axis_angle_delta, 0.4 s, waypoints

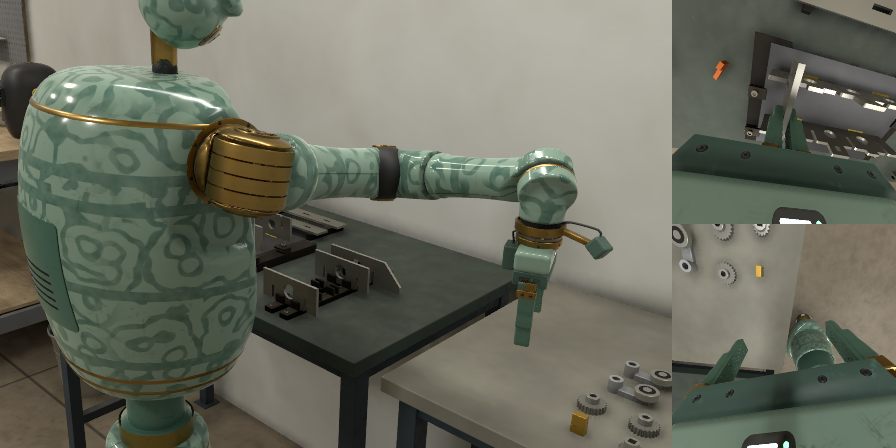R 392 -446 188, 0 0 -100, -86 -50 0, 110. L 446 622 126, 0 0 -100, 18 -98 0, 6. Base. Camera -423 -1029 650, 58 75 -32, 80 -61 3

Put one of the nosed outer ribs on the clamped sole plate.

right position: 0.0 -0.1 0.0
left position: -0.1 0.1 -1.9; rotation: 0.37 0.89 -0.28 0.2; gripper: 0.0
base: 0.0 0.0 0.0
